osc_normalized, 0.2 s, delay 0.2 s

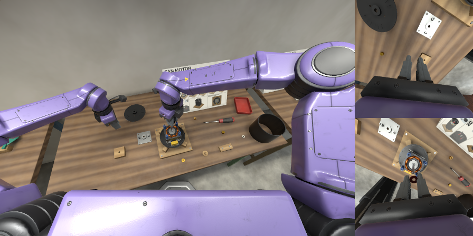R 410 23 233, 0 -1 -100, 82 -58 0, 21. L 426 306 172, 0 0 -100, -87 -50 0, 17. Base. Head 0 57. Camera 120 1 713, 54 0 -84, 0 -100 0

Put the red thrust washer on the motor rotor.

[0.000, 0.001, -0.002, 0.000, 0.000, 0.000, 1.00, 0.000, 0.000, 0.000, 0.000, 0.000, 0.000, 0.63, 0.000, 0.000, 0.000, 0.000, 0.000]
